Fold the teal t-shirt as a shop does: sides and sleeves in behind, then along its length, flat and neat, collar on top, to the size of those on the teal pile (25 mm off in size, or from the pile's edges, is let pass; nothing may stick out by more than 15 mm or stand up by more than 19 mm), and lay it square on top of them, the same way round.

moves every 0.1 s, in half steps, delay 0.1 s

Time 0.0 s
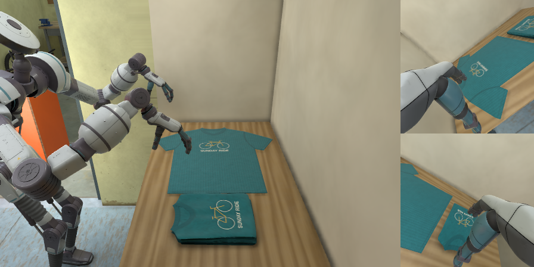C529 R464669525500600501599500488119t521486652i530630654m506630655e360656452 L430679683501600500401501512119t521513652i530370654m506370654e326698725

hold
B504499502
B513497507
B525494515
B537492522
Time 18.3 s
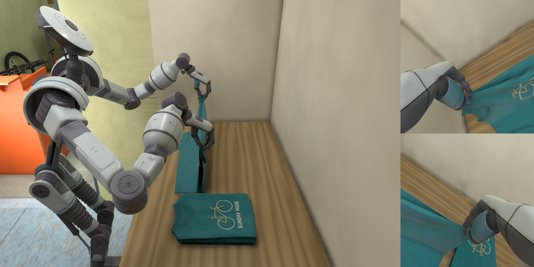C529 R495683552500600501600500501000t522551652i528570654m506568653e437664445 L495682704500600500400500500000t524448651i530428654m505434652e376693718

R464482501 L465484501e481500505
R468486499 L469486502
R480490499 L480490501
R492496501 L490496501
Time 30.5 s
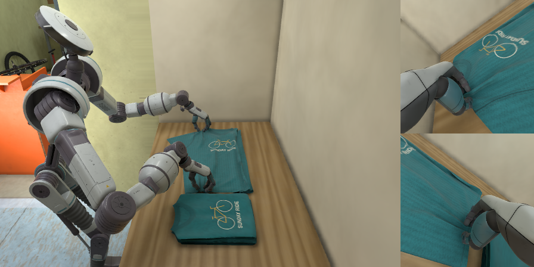C529 R494746553500600500600500500009t523549648i530574651m506584652e422687445 L494744706500600500400500500008t524449647i530425651m506417652e356712706

Rt500499502i500498501 Lt499503502i500501501
Rt500501501i500497500m500496500 Lt499503502i500501501
Rt500499501i500498500m500497500 Lt499505502i500500501
Rt500503500i500496500m500495500 Lt499501501i500502500m500503500
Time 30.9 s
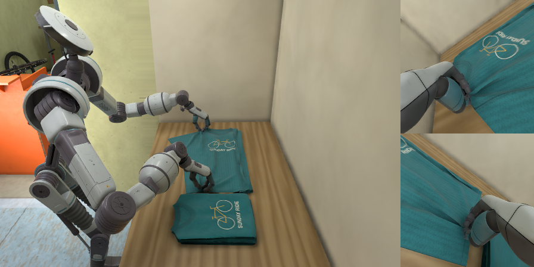C529 R494746553500600500600500500002t523552648i530570651m506579652e422687445 L494744706500600500400500500005t523450649i530427652m506423652e356712706

Rt500501500 Lt499501501i500502500
Rt501509497i500492498m500494499 Lt500492498i500507498m500505499
Rt501511496i500491497m500494499 Lt501486496i500510497m500506499
Rt501514495i499489496m500494499 Lt502483494i499512496m500507498
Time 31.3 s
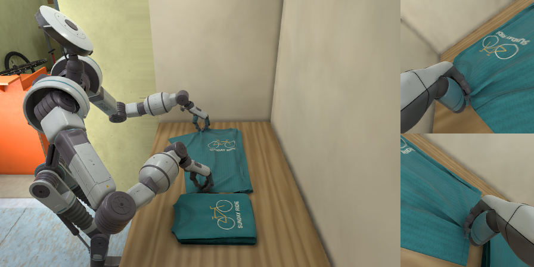C529 R494746553500600500600500500000t523554648i530567651m506573652e422687445 L494744706500600500400500500001t523449649i530429652m506426652e356712706

Rt501513495i499489496m500495499 Lt502484494i499513496m500506499
Rt502514495i499488496m500495499 Lt502483493i499515495m500506499
Rt502514495i500486495 Lt502482493
Rm501496499 Lt502481492i500516494m501505498
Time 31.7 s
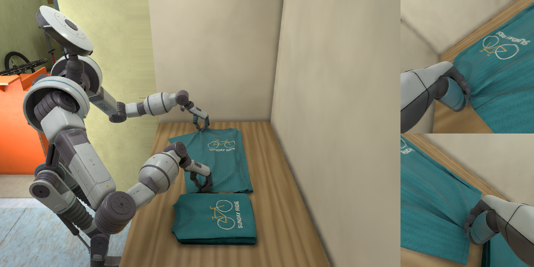C529 R494746553500600500600500500000t522556648i529568652m506569652e422687445 L494744706500600500400500500000t523448650i529429653m506431652e356712706

Rt502516494i500485494m501495499 Lt502480492i500517494m501505498
Ri499484494
Rm500495498 Lm500504499
Rt503517493i499483494m500494498 Lt502479491i499518493m500505499
Ri499483493
R502494498t503518492 L502494500i499519493
